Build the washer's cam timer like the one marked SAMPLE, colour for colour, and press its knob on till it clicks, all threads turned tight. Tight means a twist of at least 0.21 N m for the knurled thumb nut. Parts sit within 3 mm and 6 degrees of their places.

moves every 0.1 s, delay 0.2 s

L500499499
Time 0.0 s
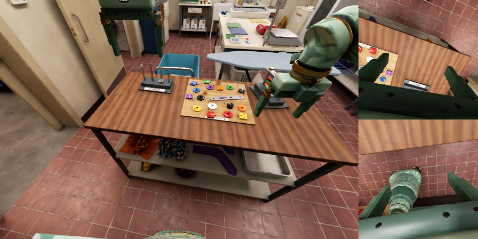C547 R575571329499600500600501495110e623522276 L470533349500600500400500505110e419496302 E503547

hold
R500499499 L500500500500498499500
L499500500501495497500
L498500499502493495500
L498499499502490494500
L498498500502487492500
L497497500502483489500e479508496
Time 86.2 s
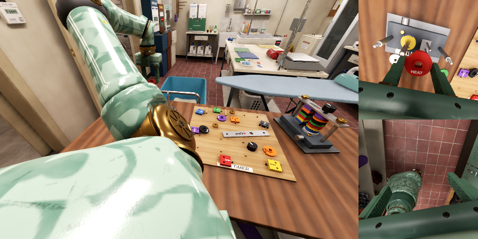C538 R598573172500600501512501401110e557525113 L466562412499600502597501477051e448496343 E583538

L562500484
L560505485501501499500
L559514485
L555525486500501498500
L548537488500501498500
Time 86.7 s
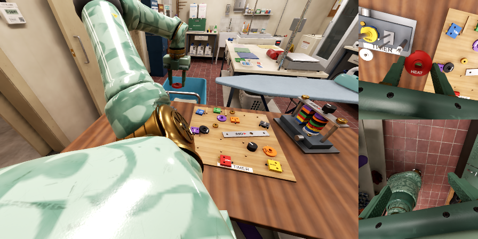C538 R598574172500600500512500401110e558525113 L498563405500600503597501476051e456493346 E583538

L541546489501501499500
L536551490
L534553491501501499500
L532553492
L527546493
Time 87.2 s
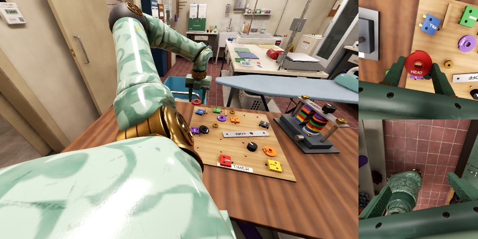C538 R598573172500600501512501401110e557525113 L522585399501600504597500475051e466501356 E583538

L519533495
L511519496
L504507498
L501501500
hold
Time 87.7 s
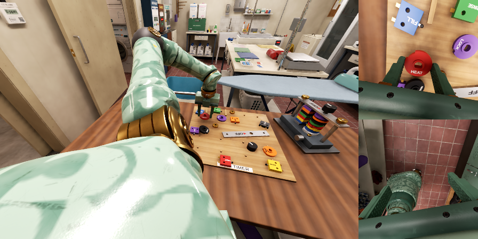C538 R598573172500600501512501401110e557525113 L533603396502600504597499474051e475514364 E583538

hold
L499508500501501500500
L499516499
L499517499
L500513500
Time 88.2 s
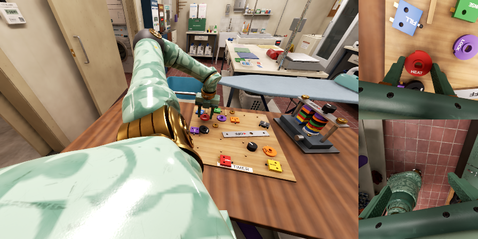C538 R598574172500600501512501401110e558525113 L533605396502600505596500473051e476515365 E583538

L500507500
hold
hold
L500499500500500500510
L500499500500500500509
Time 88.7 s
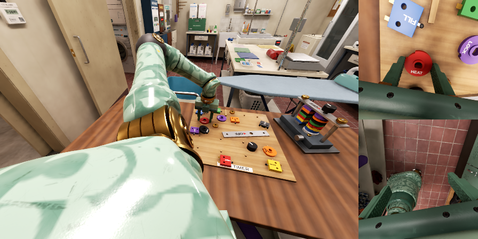C538 R598573172500600501512501401110e557525113 L533610396502600505596500473051e477517365 E583538

hold
L499500500
L499495500
L499486500
L500471500499500500500
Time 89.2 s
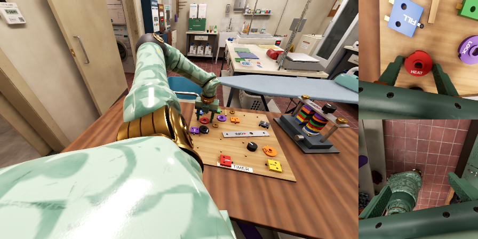C538 R598573172500600501512501401110e557525113 L533609396502600505596500473060e477517365 E583538

L500456499
L500445500498500501500
L499441500
L499441500498500501500
L500442499498499501500
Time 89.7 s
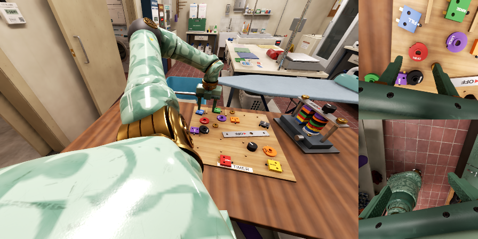C538 R598573172500600501512501401110e558525113 L533589396501600503596500473060e474509362 E583538

L500451499498500501500
L500464500498500500500
L499480500
L499492500
hold
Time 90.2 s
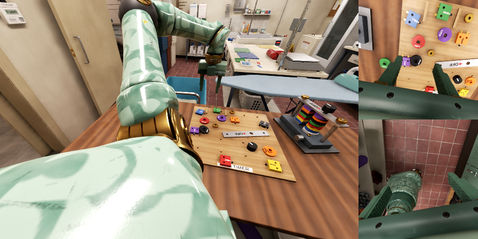C538 R598574172500600501512501401110e557525113 L533564396500600500596500473060e473497356 E583538

hold
B500500501
B503498510
B509494526
B516490543
B520487556
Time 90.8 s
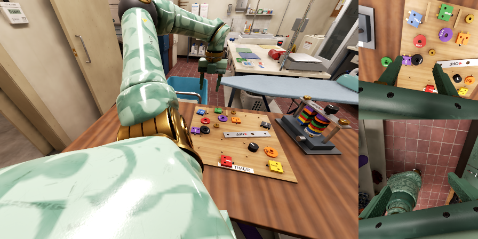C538 R598573172500600501512501401110e556525113 L533564396500600500596500473060e475496356 E583538

B523486564
B523485565
B521487559
B516489547
B510493531
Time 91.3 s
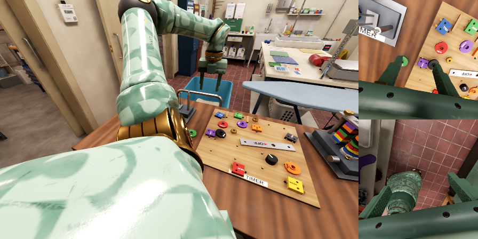C538 R598573172499600500512501401110e554525112 L532564396500600500596500474060e475496356 E583538

hold
hold
L499499500
hold
hold
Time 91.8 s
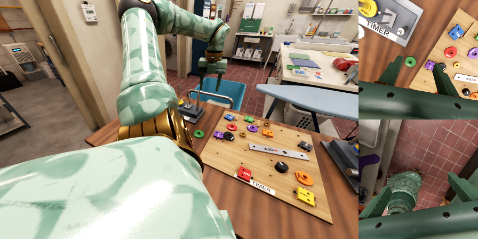C538 R598573172500600500512501401110e558525113 L533564396500600500596500474060e474496356 E583538

hold
hold
L493500505
L485501512500501500500
L472502523500502500500
L462503532500503500500
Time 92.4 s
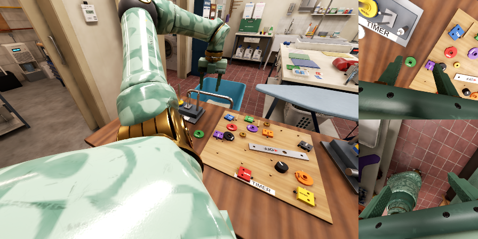C538 R598574172499600501512501401110e557525113 L532564397500600500596500473060e473496356 E583538

L456504537501504500500
L454504538501504500500
L454503537501504501500
L458503535500503501500
L467503527500503501500
